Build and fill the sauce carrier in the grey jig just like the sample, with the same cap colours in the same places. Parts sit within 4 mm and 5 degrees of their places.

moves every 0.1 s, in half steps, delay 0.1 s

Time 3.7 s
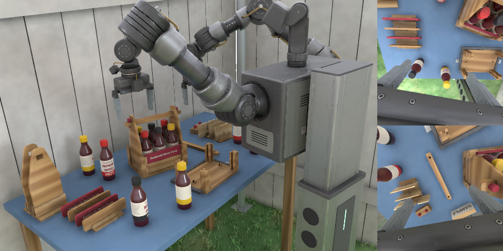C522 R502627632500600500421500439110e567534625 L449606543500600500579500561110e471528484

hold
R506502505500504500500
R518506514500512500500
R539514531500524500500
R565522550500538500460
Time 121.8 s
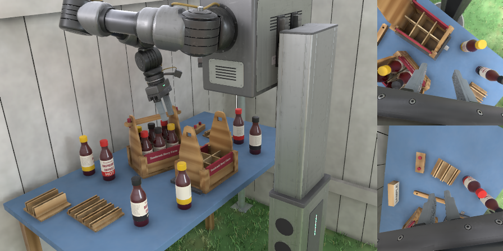C522 R519620675500600500599500488017e573523683 L468618563526597495482500402052e416524524

L376508547500424500500
L378510545500424500500
L375516545501426502500
L374522543501426502500e493518476
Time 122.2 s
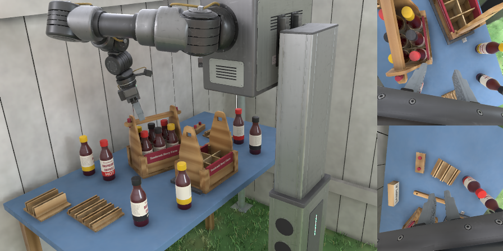C522 R519620675500600500599500488017e573523683 L443620573525596509534500406052e412527512

L374530543501426502500e497526490
L373532546500426503500e496532501
L378536543500428503500e501538512
L378534545501428502500
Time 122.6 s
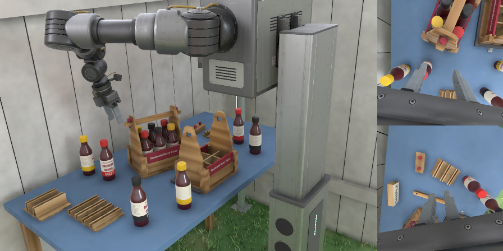C522 R519619675500600500599500488017e573523683 L417626581517597519576499435052e412533512

L378536543501428502500
L378534543501428502500
L391534536501436502500
L412534531501448502500
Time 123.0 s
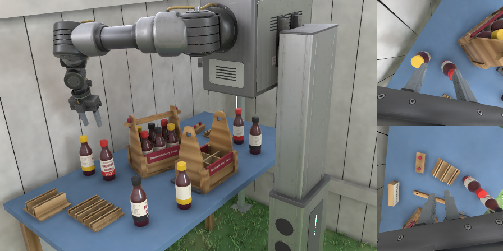C522 R519620675500600500599500488017e573523683 L393633588507597525598499479052e414541520

L445530522500466503500
L470526514500480503500
L490516507
hold
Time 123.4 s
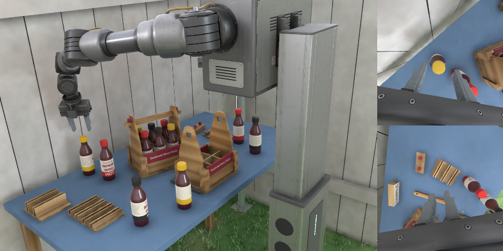C522 R519620675500600500599500488017e573523683 L384638591502597526600500496052e417547526

hold
L501500502
hold
hold
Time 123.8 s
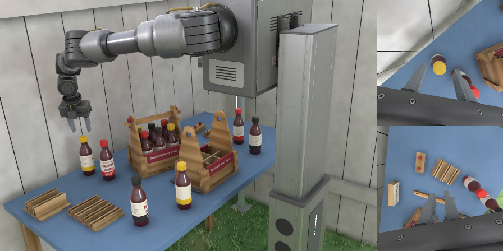C522 R519620675500600500599500488017e573523683 L384639591501597526600500496052e418547527

hold
hold
L501500502
hold
hold
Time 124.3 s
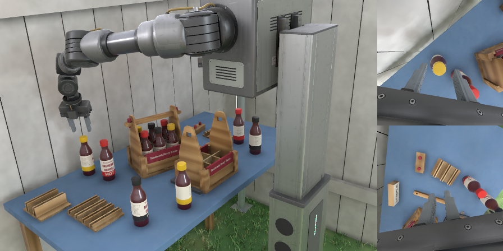C522 R519620675500600500599500488017e573523683 L384639592501597526600500496052e418547527

hold
L502512499
L502524499
L502538499
L500542500
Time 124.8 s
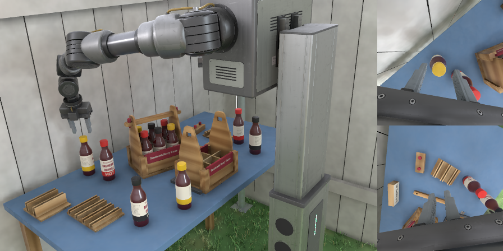C522 R519620675500600500599500488017e573523683 L385642592501597526600500496052e419550528

L500538500
L500528500
L500514500
hold
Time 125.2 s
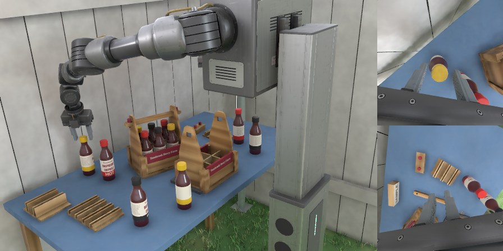C522 R519620675500600500599500488017e573523683 L385649592501597526600500495052e421555530

hold
L499500498500500500460
L500500500500500500460
L500500500500500500460
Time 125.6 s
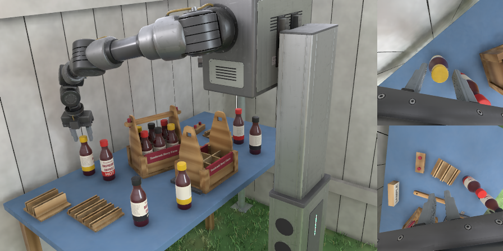C522 R519620675500600500599500488017e573523683 L385649591501597526600500496036e421555530

L500500500500500500464
hold
hold
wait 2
L502482499
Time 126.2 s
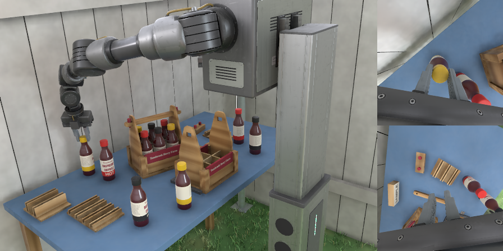C522 R519620675500600500599500488017e573523683 L385649592501597526600500496030e421555530

L506462501500502500500
L518424504500514500500e479438478
L536396506500530500500e477420475
L552378507502544499500e478406476
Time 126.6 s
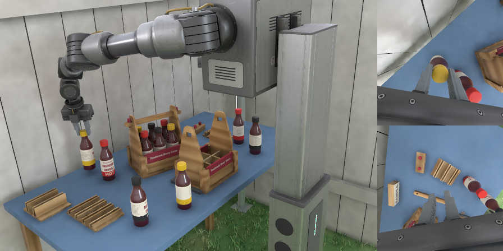C522 R518620675500600500599500488017e573523683 L387640592503597525599500489030e418549528

L563378509502554499500e490406483
L566378507500558500500
L567380508500560500500
L571380506502564499500
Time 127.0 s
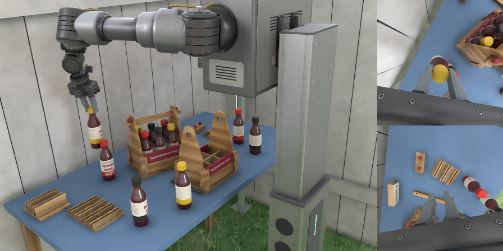C522 R519620675500600500599500488017e573523683 L401613594513597522587500450030e416526524

L575384505502568499500
L577386502500568500500
L579388500501570502500
L582406498501574502500e534418520
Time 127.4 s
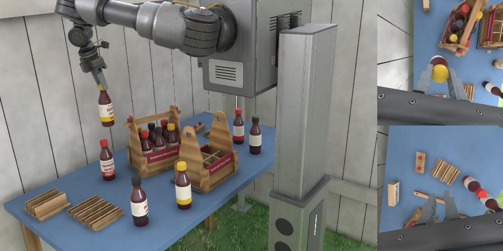C522 R519620675500600500599500488017e573523683 L415591594522597514555500416030e420510526

L587428495502580499500e537428525
L587460492500582500500e536446531
L588484489500582500500e536460536
L587496487500582500500e536466536
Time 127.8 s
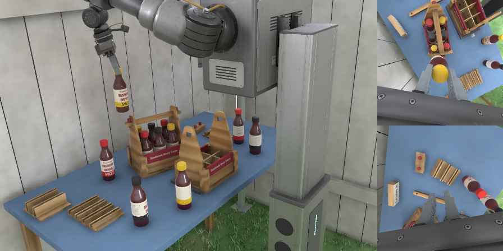C522 R519620675500600500599500488017e573523683 L433582593525597500501500400030e427498532

L584496484499582498500e537468535
L585498481500584500500e540468535
L585502479500584500500e542470534
L584506477500584500500e543472536
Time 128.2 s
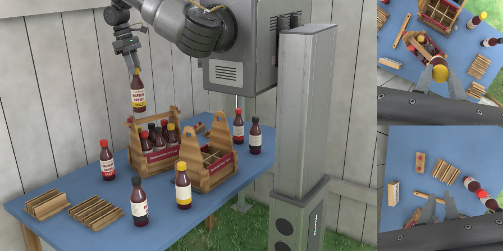C522 R519620675500600500599500488017e573523683 L450582590521597486445500416030e435492539

L580510475499582498500e543474536
L578514472500582500500e546476536
L580516470500582500500e548478537
L578516469500582500500e551480537
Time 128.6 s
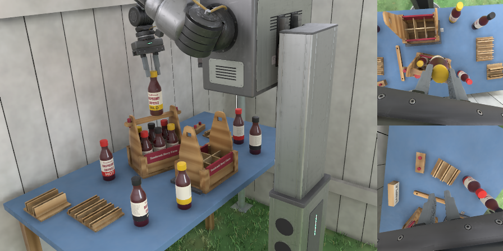C522 R519620675500600500599500488017e573523683 L466586584510597477408500460030e444487546

L577516467499582498500e554482538
L578516464499582498500e558482537
L575518464499580498500e561486538
L572532463500578500500e561498545
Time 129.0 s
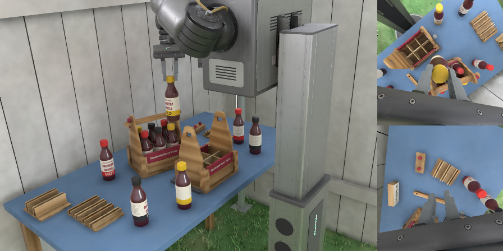C522 R519620675500600500599500488017e573523683 L482590578495597475401500517030e455484554

L568550464500574500500e563518554
L555580471499558498500
L537604479497540500500e517600569
L524606485497528500500e495628562
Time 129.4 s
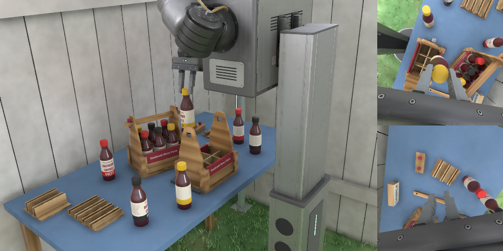C522 R519619675500600500599500488017e573523683 L493605572485597479417499556030e464494566

L517590490499520498500e487624544
L511564492499512498500e489594525
L507538493500506500500e492560513
L504516495
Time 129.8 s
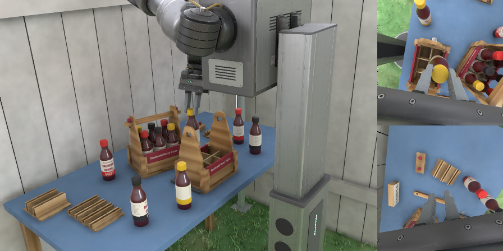C522 R519620675500600500599500488017e573523683 L495620570483596480424500565030e462514573

hold
hold
hold
hold
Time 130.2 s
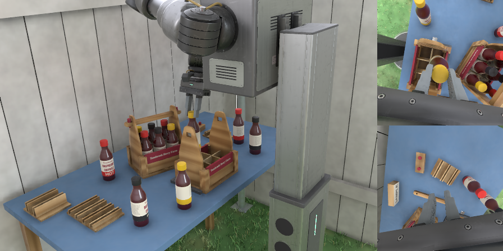C522 R519620675500600500599500488017e573523683 L496621570483597480424500565030e462515573

hold
hold
hold
L500498497
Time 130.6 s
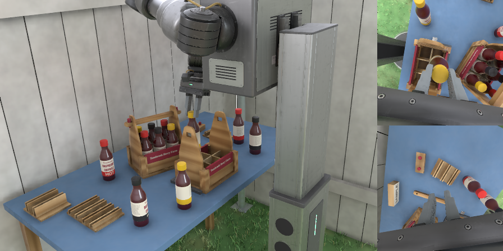C522 R519620675500600500599500488017e573523683 L496621570483597480424500565030e462515573

hold
hold
hold
L493498490
L484498482
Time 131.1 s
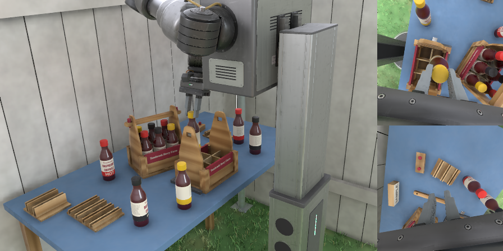C522 R519620675500600500599500488017e573523683 L495621569483597480424500565030e461515573

L482498478
L484500482
L491508487
L497514495
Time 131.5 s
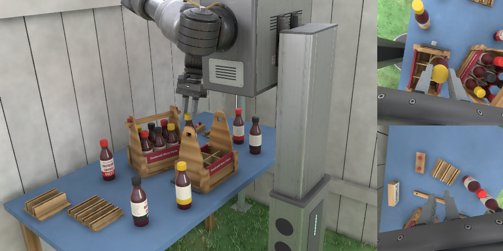C522 R519620675500600500599500488017e573523683 L492622566483597480424500565030e458516571

L500516500
L501516502
L502518499
L500522500e494532502
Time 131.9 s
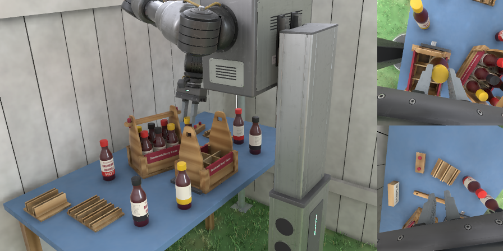C522 R519620675500600500599500488017e573523683 L492626566483597480424500565030e458520572

L500532500e487556499
L502544499e491560501
L502552499e498554504
L500554500e503548505
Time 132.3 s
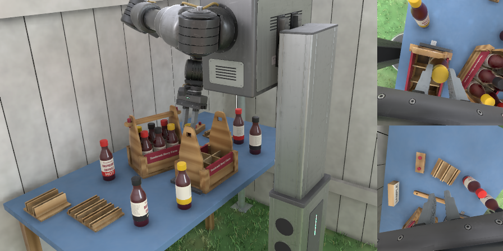C522 R519620675500600500599500488017e573523683 L492635566483597480424500565030e456531572

L502552499
L502548499e498556497
L502534499e493548493
L499520498e491538491
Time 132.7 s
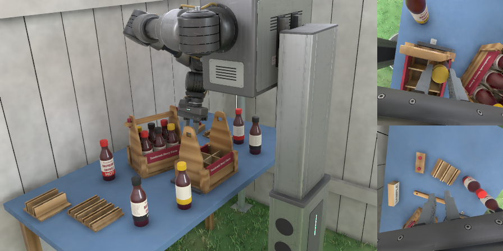C522 R519620675500600500599500488017e573523683 L492645566483596480424500565030e456542572

L500508500e494518495
Le499506498
hold
hold
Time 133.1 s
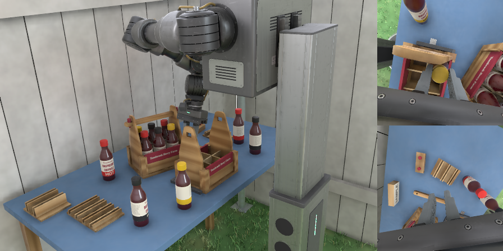C522 R519620675500600500599500488017e573523683 L492646566483596480424500565030e456544571

hold
L500500500500500497512
hold
hold
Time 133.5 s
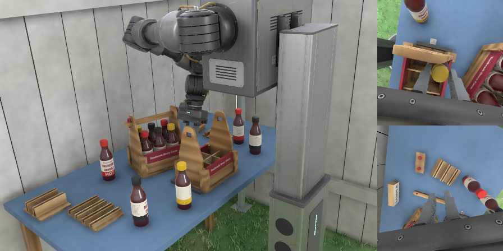C522 R519620675500600500599500488017e573523683 L492646566484597480424500565042e455544571

hold
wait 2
L500484500
L500464500
L500434500
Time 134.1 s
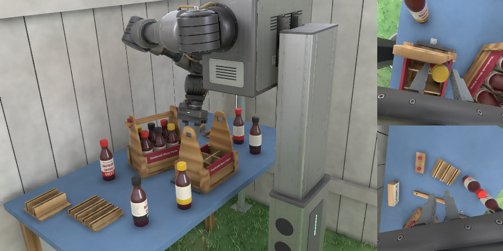C522 R519620675500600500599500488017e573523683 L492644566484597480424500565042e455542571

L499406498500500500510e496410498
L490390500498498501500e501376494
L475392503498494501500e493374480
L440434506498486501500
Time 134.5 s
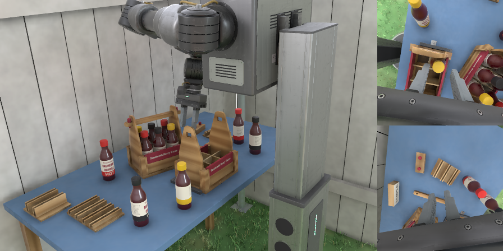C522 R519620675500600500599500488017e572524683 L491625566484597480423500564051e454520570

L402474514500478500500
L378510515500474500500
L372522517500472500500
L377526517500472500500
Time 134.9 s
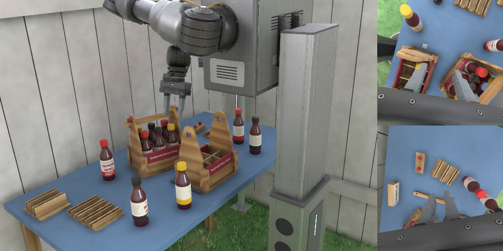C522 R519620675500600500599500488017e573523683 L472621569486597478415500552052e439517557

L382524517500472500500
L384524516501474502500
L382524517501474502500
L380526517500474500500
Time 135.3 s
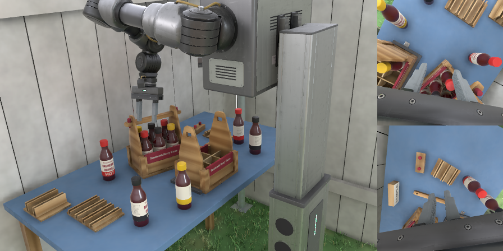C522 R519620675500600500599500488017e573523683 L448626572491597475406500535052e429521547

L378528518500472500500
L382528517501474502500
L387530517501474502500
L403530515501478502500
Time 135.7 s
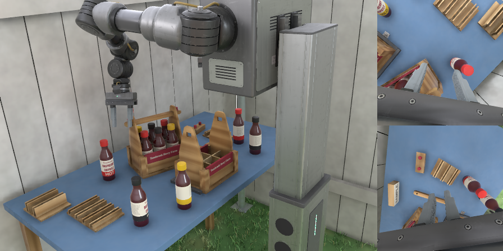C522 R519620675500600500599500488017e573523683 L423631575497597474401501516052e427528545

L422530514501482502500e510550515
L450528509501488502500e506546513
L473524504e507530510
L492514503e505514507
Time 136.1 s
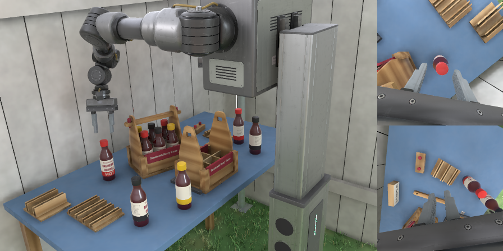C522 R519620675500600500599500488017e573523683 L409637577500597474400501504052e428537547

hold
hold
L500500500
hold
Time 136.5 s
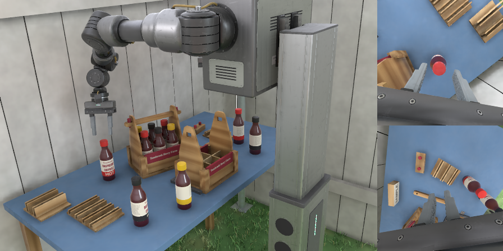C522 R519620675500600500599500488017e573523683 L408638578499597474400500504052e429537548

hold
L500512500
L501524502e504530502
L500538500e506542505
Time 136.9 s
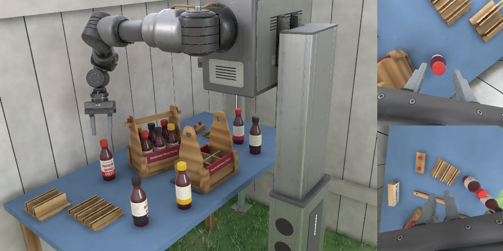C522 R519620675500600500599500488017e573523683 L408640578499597474400500505052e429540548

L500544500e509544506
L500540500e510534507
L500528500501498502500
L500514500
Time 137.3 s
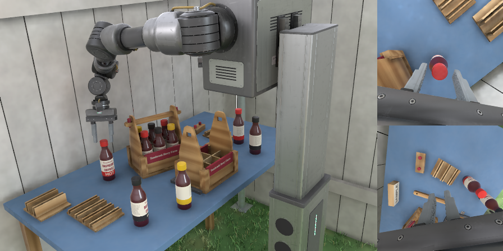C522 R519620675500600500599500488017e573523683 L408648578499597474400500504052e431547549

hold
hold
L500500500500502500460
L500500500500500500460
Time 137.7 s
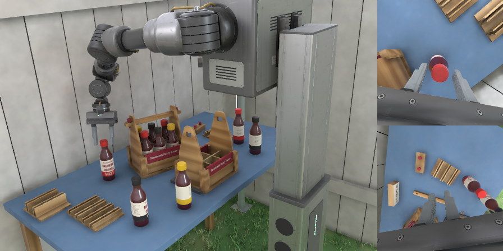C522 R519620675500600500599500488017e573523683 L408649578499597475400500504052e431547549

L500500500500500500460
L500500500500500500460
L499500498500500500467
hold
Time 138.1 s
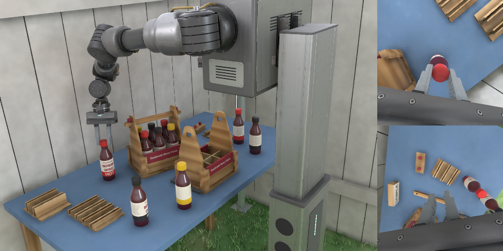C522 R519620675500600500599500488017e573523683 L408649578499597474400500504030e431547549

hold
hold
L500500500
hold
hold
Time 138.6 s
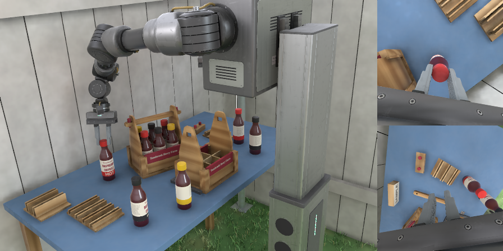C522 R519620675500600500599500488017e573523683 L408649578499597475400500504030e431547549

L500500500
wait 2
L500484500
L503464498500502500500
L516430488500506500500
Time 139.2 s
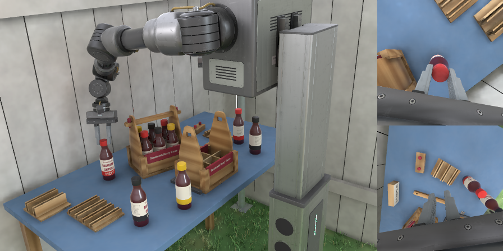C522 R519620675500600500599500488017e573523683 L408647578499597474400500504030e430545548

L534402478500510500500
L550388470500512500500
L560386467499514498500
L564386472499516498500e491394463
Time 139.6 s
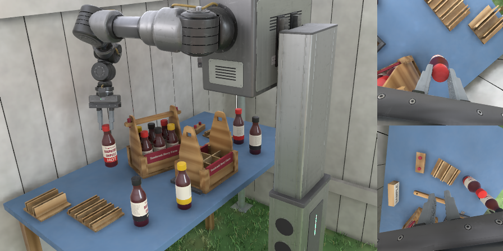C522 R519620675500600500599500488017e573523683 L417626573496597475401499513030e423527539

L564386479499518498500e504392475
L564384484500518500500e520382483
L566386490500518500500e529388489
L570388499500520500500e538396495
